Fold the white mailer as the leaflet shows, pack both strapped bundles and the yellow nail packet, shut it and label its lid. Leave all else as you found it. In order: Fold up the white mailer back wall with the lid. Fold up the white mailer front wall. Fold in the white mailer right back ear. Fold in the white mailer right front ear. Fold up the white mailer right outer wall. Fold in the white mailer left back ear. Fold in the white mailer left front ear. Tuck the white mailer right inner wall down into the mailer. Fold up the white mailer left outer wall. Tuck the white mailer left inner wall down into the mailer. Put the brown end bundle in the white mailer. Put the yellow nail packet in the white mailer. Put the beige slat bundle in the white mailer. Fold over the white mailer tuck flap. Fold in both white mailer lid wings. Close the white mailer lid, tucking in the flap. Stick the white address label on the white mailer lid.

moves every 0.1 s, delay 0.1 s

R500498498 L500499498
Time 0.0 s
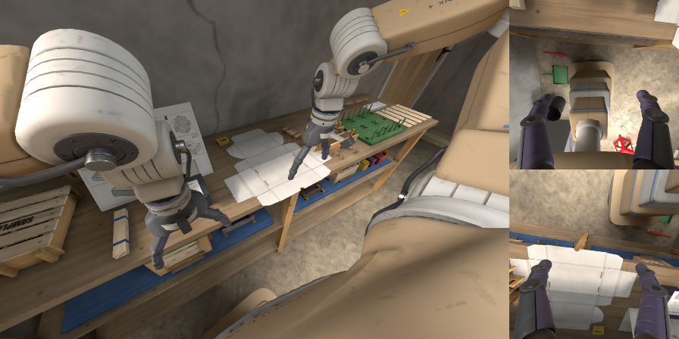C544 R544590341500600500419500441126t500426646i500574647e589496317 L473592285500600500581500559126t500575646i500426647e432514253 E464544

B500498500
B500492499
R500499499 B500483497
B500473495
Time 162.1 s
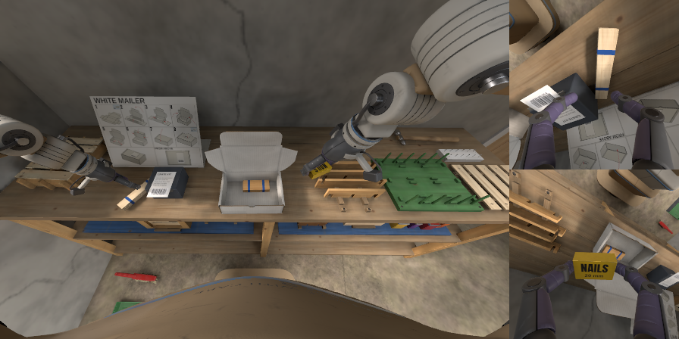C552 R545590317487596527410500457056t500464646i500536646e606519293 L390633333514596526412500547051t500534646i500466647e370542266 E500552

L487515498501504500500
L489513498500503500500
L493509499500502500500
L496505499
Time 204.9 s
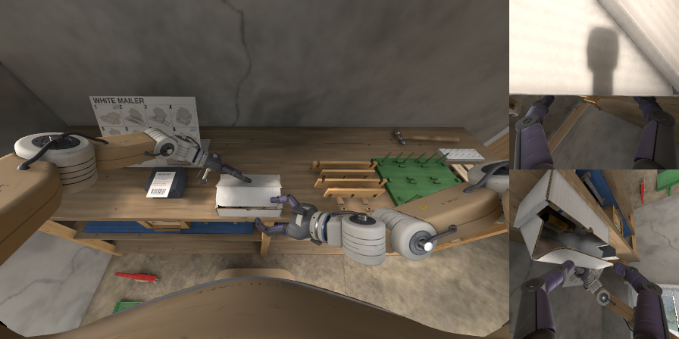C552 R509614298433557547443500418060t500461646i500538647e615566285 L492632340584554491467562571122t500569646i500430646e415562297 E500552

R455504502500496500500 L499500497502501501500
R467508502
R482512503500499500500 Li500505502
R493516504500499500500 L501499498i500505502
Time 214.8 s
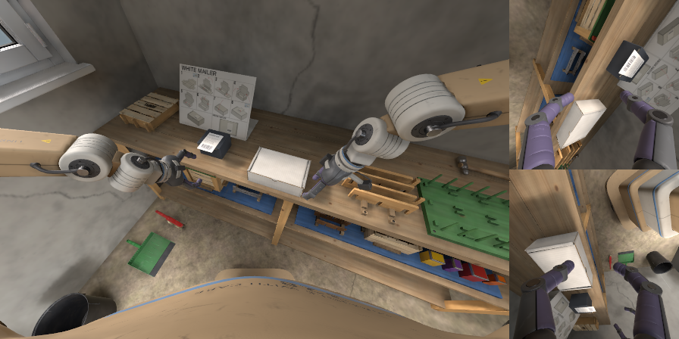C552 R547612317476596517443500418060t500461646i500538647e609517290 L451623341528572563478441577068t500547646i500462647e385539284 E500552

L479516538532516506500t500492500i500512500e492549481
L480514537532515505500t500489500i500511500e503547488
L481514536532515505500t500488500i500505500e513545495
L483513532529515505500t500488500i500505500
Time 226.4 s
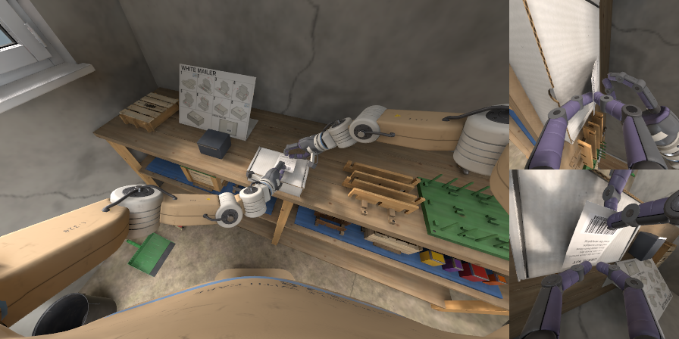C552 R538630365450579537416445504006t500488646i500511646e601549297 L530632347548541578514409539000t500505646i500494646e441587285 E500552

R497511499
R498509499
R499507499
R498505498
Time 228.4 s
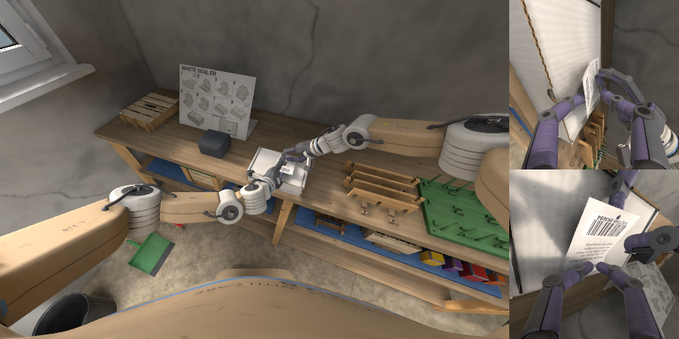C552 R537635366450578537417445504003t500491645i500511646e598553298 L531631348547543577515410541023t500521646i500481645e441587286 E500552

Rt500484505 Li500490502
Li500491502
hold
hold
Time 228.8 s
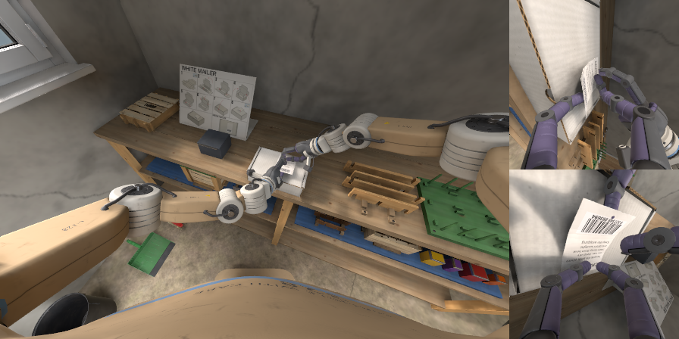C552 R537634366449578537417444503007t500487647i500511646e599552298 L531631349547543577515410541026t500521646i500478646e441586286 E500552

Rt500487503 Li500493502
Rt500488503 Lt500499500i500498501
L498501498t500495499i500506499
Rt500489503 L498500497t500491497i500513495
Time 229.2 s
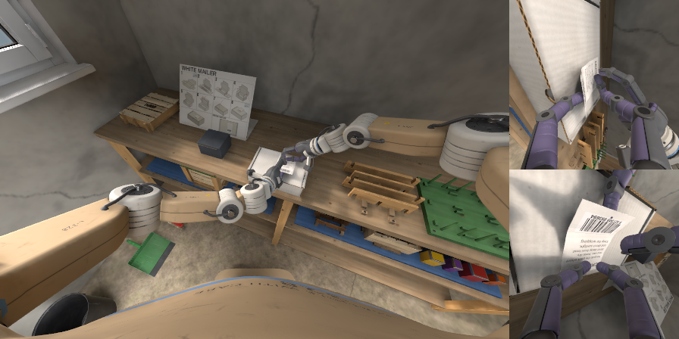C552 R537634366449578537417444503007t500487646i500511646e599552298 L531631349547543577515410541027t500521646i500477647e441586286 E500552

L497499497t500488495i500517493
Rt500490503 L496497496t500492497
L495496494t500506503i500496502
L496496493i500490505
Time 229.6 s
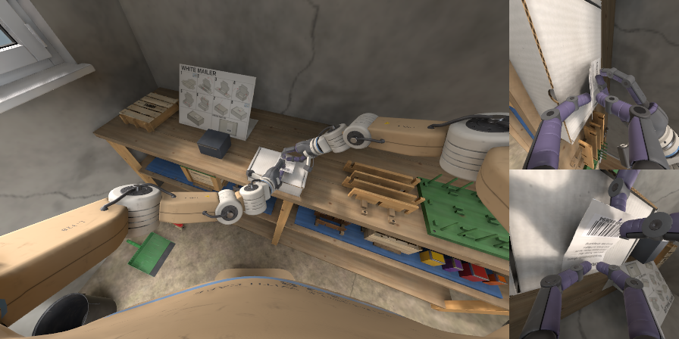C552 R537635366449578537417444503006t500488646i500511646e599552297 L530631348547543577515410541002t500509642i500490643e440587285 E500552

L497497493i500488505
Rt500491503 L498498494t500503501i500492503
R501502498 L498499494i500496501
Rt500492503 L498499494i500499500
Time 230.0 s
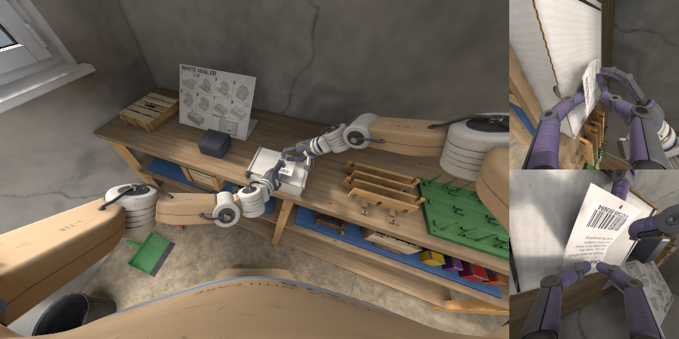C552 R537635366450578537417445503007t500488646i500511646e599552298 L529630346547543577515410541023t500518646i500479648e439587286 E500552

L498498494i500501499
L498498494i500502498
Rt500492503 Li500503498
Li500504497
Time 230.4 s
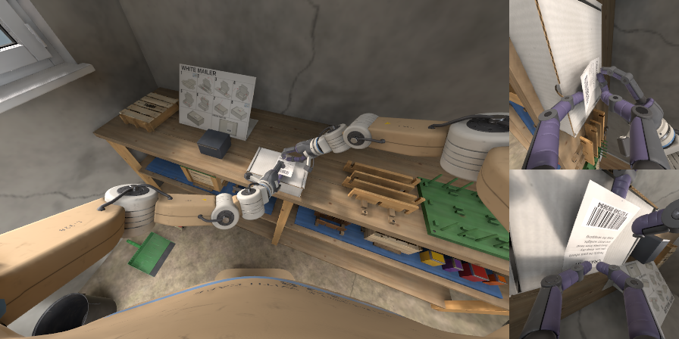C552 R537635365449578537417445503006t500488646i500511646e599552297 L529630344547543577515410540025t500518646i500477649e438587285 E500552

Li500505497
Li500505497
Rt500492503 Li500505497
Li500505498
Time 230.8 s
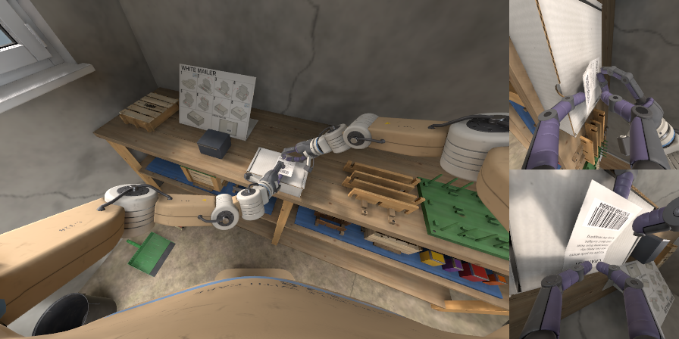C552 R537635365449578537417445503006t500489646i500511646e599552297 L529630344547543577515410540022t500518646i500480647e438587285 E500552

hold
hold
Li500500501
Rt500493503 L499499500i500498501
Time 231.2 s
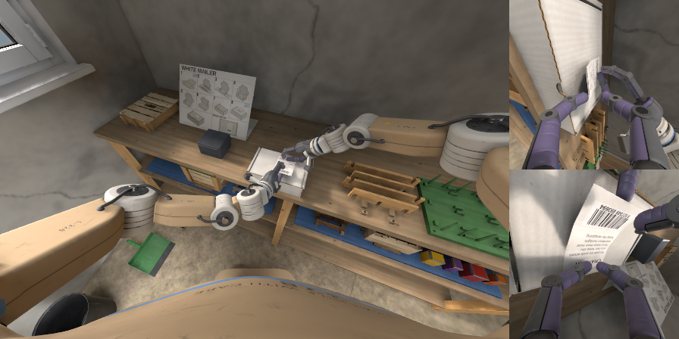C552 R537635366450578537417445503006t500489646i500511646e599552298 L529630344547543577515410541018t500518646i500484645e438587286 E500552

hold
R500502499
R500503499
R500504500
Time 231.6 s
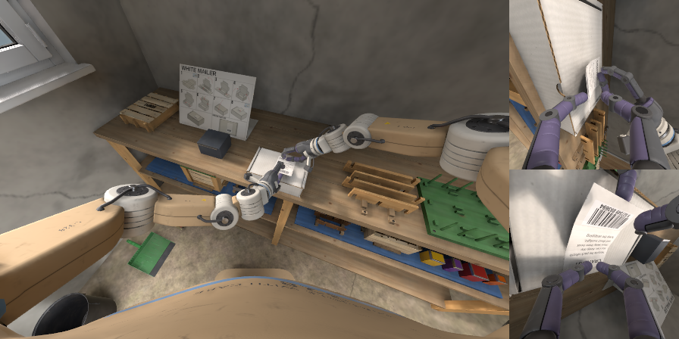C552 R537635366450578537417445503005t500489646i500511646e599552298 L528630344547543577515410541019t500518646i500482646e438587286 E500552

hold
hold
R500503499
Rt500490503
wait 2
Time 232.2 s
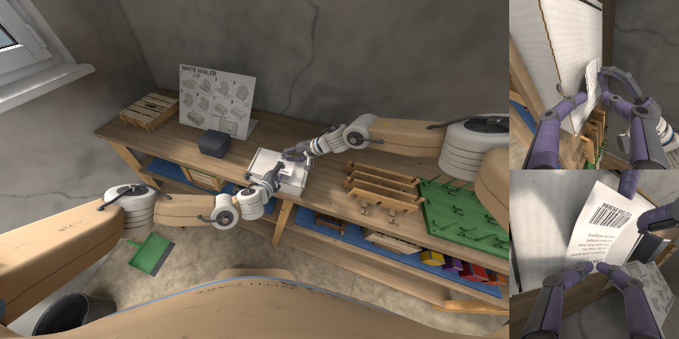C552 R537635366450578537417445503003t500491645i500511646e599553298 L528630344547543577515410541020t500518646i500482646e438587286 E500552

Rt500489504
Rt500488504
L499499498498500501500
L499499497495500502500
Rt500488504 L498499496494500502500
L498499496493500502500
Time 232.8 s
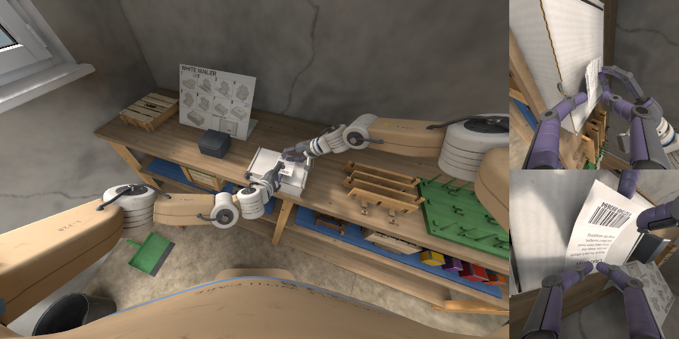C552 R537635366449578537417445503004t500490645i500511646e599553298 L529631344547546576517411543020t500518646i500482646e437587286 E500552

Rt500487504 L498500496492500503500
L498500496492500503500
Rt500487505 L498499497494501502500
L498499497496500501500
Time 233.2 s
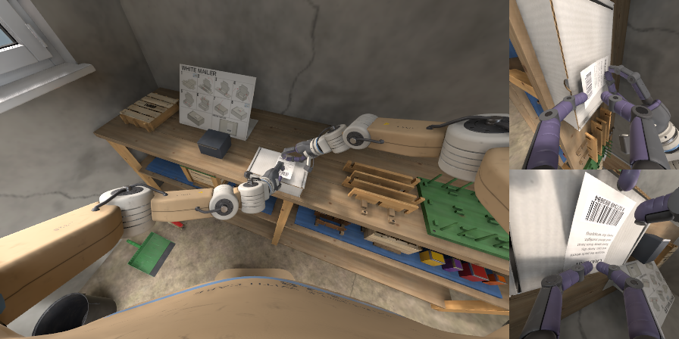C552 R537635366449578537417444503004t500490645i500511646e599553298 L528631342545555570520417552020t500518646i500482646e437587285 E500552

L499499498497500501500
hold
hold
hold
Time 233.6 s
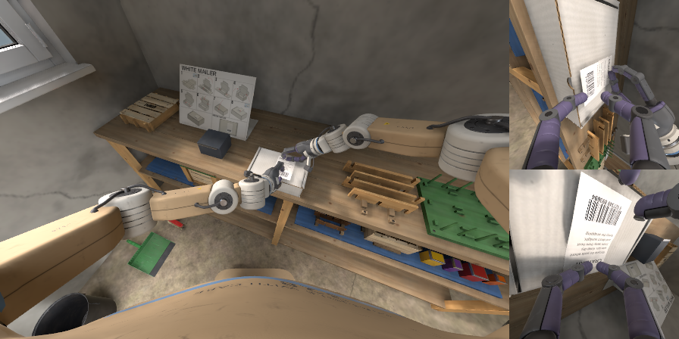C552 R537635366449578537417444503005t500490645i500511646e599553298 L528631342544559568521420556020t500518646i500482646e437588285 E500552

hold
hold
L498499499
Rt500487504
L498499500
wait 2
L499498497502500499500
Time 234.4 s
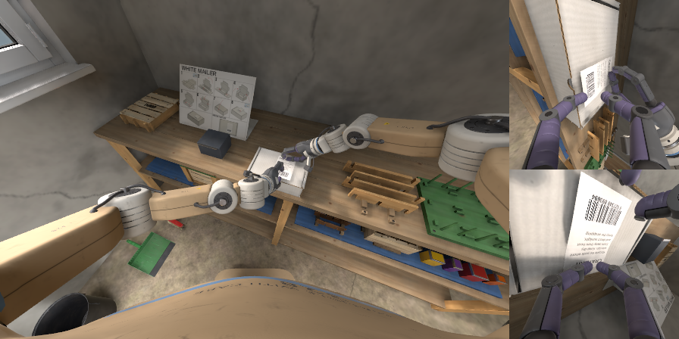C552 R537635366449578537417444503005t500490645i500511646e599553298 L527631342544559568521420556020t500518646i500482646e436588285 E500552

L498497495505499498500
L496495492509499497500
Rt500486504 L494494490512499496500
L489492489512498496500
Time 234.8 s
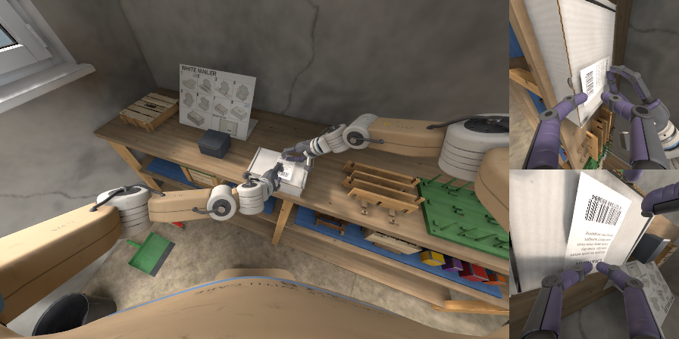C552 R537635366449578537417444503005t500490645i500511646e599553298 L527631340545553572519416551020t500518646i500482646e435587286 E500552

L484491491509498497500
L478489493506500498500
Rt500487505 L473487496503502499500
R499503497 L469486499501504499500
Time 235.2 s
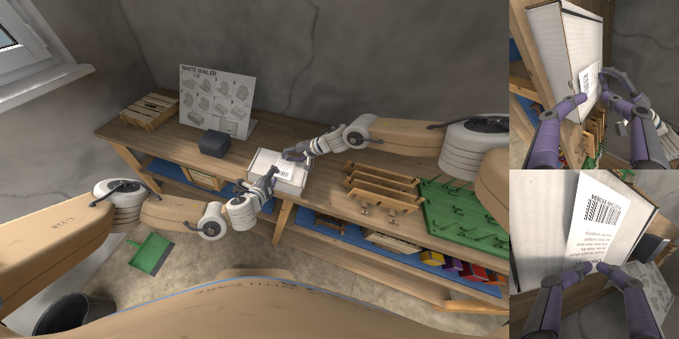C552 R537635366449578537417444503005t500489645i500511646e598553298 L521627337546542578514409540020t500518646i500482646e431584288 E500552

R497501494500499499500 L467484502500506499500
R494500490500498499500 L464483504500509500500
R492500485 L462482505500511500500
R491500481499498500500t500490503 L462483505500512500500
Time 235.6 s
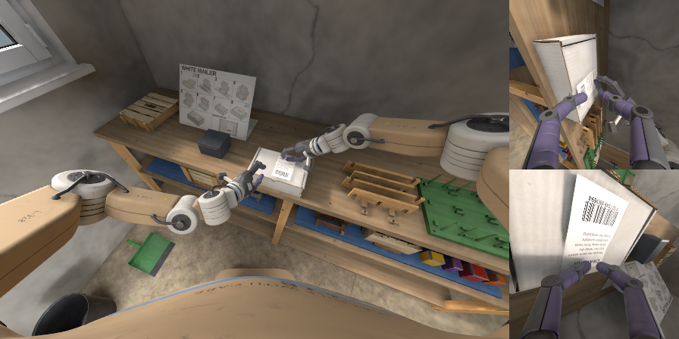C552 R536634365449578537417445502008t500487647i500511646e599552297 L508621337553541574517409538020t500518646i500482646e413578289 E500552

R491501478t500492502 L465484504500511500500
R492502477t500494501 L473487503500509500500
R493502477t500495501 L484492502500506500500
R493502477t500496501 L492495501
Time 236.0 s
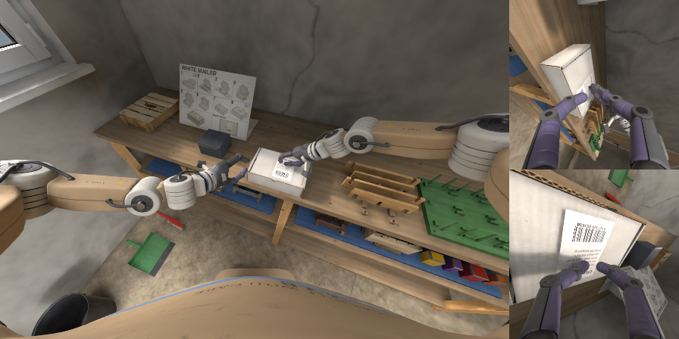C552 R533634358449578536417445501010t500484647i500511646e603552296 L495615339563541566523409535020t500518646i500482646e396567286 E500552

R493501477t500497501
R492501479t500498501
R491501481t500499501
R488501488t500500501e492500504
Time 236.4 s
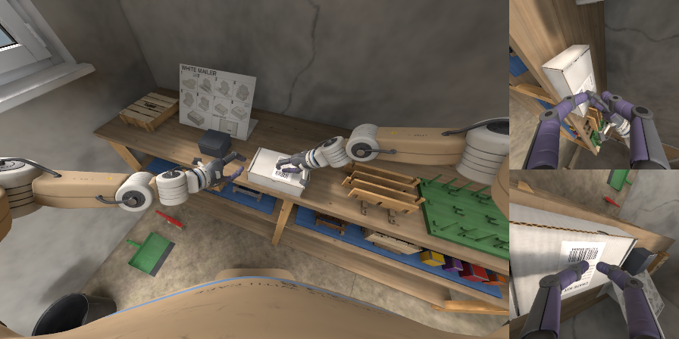C552 R529634349449578536417445501010t500484647i500511646e605553295 L492614340565541564524409534020t500518646i500482646e394565285 E500552

R487501496t500501500
R487501504
R491501510
R497500517t500499500 L500499499
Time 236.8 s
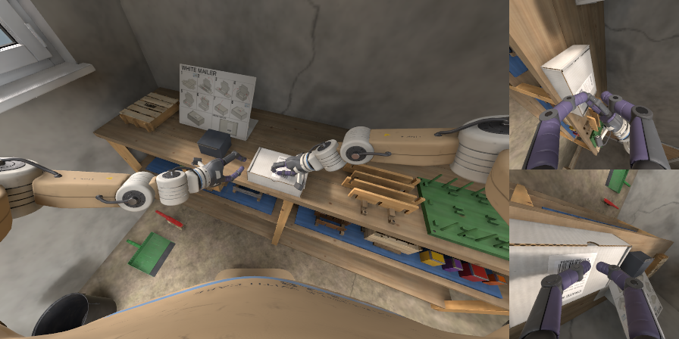C552 R525635348449578536417445501007t500487647i500511646e602552296 L493614340565541564524409534020t500518646i500482646e394565286 E500552

R504499522t500499500
R509499525
R510499525
R510499526t500498501
